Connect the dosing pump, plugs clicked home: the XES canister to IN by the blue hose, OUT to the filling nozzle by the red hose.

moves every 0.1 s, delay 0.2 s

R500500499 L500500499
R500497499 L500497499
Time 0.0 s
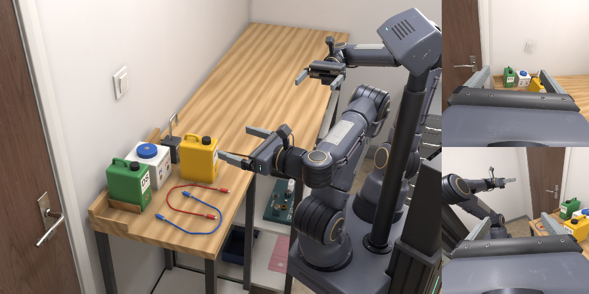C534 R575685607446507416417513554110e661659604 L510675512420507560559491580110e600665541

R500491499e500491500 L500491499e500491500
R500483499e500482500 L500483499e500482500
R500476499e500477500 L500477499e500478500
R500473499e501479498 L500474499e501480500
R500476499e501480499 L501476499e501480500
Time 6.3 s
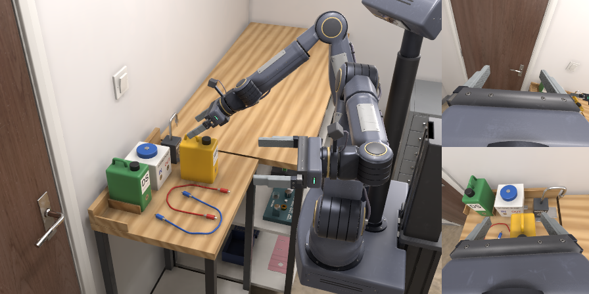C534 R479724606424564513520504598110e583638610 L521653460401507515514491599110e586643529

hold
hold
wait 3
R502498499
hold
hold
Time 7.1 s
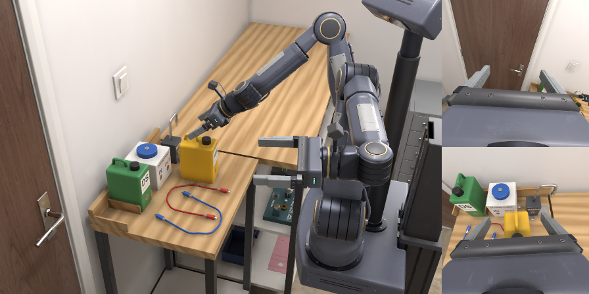C534 R480726608426565520526500597110e582638609 L521653460401507515514491599110e586643529

hold
R499507499500500500460
R496516500500500501460
R494520501500500501460
R494521502
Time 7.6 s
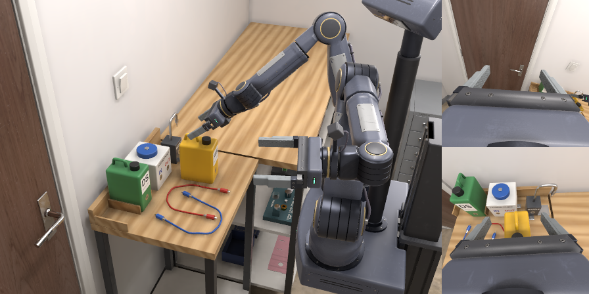C534 R480727608426565520526500597110e581639609 L521653460401507515514491599110e586643529

R496516501500500500460
R498509500500500500460
R500503499500500500468
hold
R501499500500500500460
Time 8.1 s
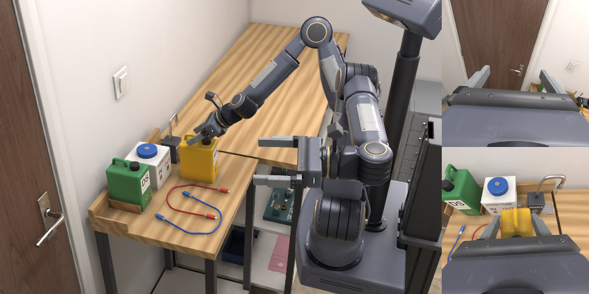C534 R477736609426564520526500597062e574643612 L520653460401507515514491599110e586643529

R501499500500500500460
R501499500500500500470
hold
hold
hold
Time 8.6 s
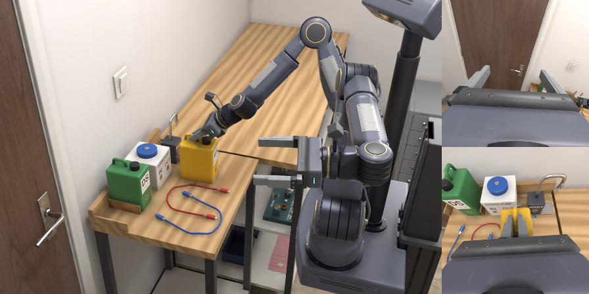C534 R477737609426564519526500597010e573643612 L521653460401507515514491599110e586643529

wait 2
R500494497
R499487494
R497473489500500501500
R495461485
R494451480
R492447477
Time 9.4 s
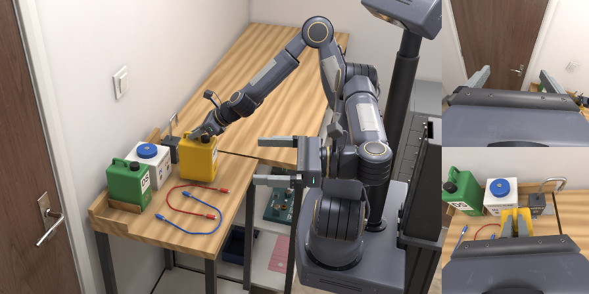C534 R476732607426565520526500597010e575641609 L520653461401507515514491599110e586643529

R490447475500500503500
R488449475501500504500
R485450472501500505500
R485453469501500505500
R483456466501500505500
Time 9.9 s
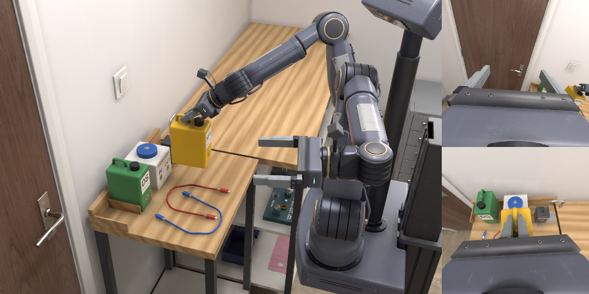C534 R471707595425564520526500597010e582636604 L520653461401507515514491599110e586643529

R481461465501500506500
R478467462501500506500
R476473459501501505500
R473481456501501505500
R471490456501501506500
